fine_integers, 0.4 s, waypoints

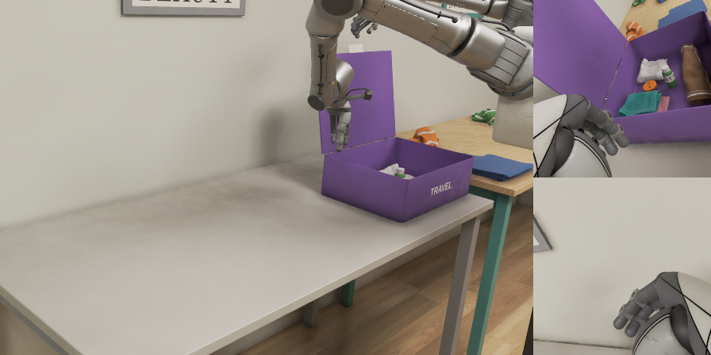R 764 -196 529, -6 75 -65, 99 -1 -10, 44, tips 14 21 134, 25 81 135, 6 82 135, -11 83 132. L 513 195 240, -4 -4 -100, -55 83 -1, 58, tips 13 -14 134, 24 -88 136, 6 -88 135, -11 -89 131. Base. Camera -479 1555 667, 65 -69 -31, -71 -70 7
76428,-19636,52929,-17344,-16391,-6830,4442,1371,2104,13418,2477,8139,13535,629,8194,13505,-1122,8255,13161,51333,19528,23984,8933,-29550,371,5828,1258,-1373,13356,2438,-8825,13552,614,-8816,13500,-1120,-8858,13142,0,0,0

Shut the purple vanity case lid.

76929,-18143,51374,-17383,-16379,-6870,4106,1378,2350,13421,2477,8015,13535,629,8132,13506,-1122,8096,13162,50345,26036,24598,9714,-29259,371,6233,1198,-1061,13356,2440,-9056,13552,615,-9105,13499,-1121,-9178,13142,6,15,2
